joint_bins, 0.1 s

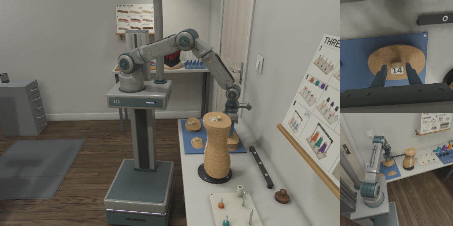R joints -71 62 3 79 -4 39 -22, 234 575 73, 0 0 -100, 99 13 0, 44. Torso joints 601. Base. Camera 1455 407 740, -90 -12 -42, -12 99 -2

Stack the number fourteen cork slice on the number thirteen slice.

128 129 128 127 128 128 128 102 128 128 128 128
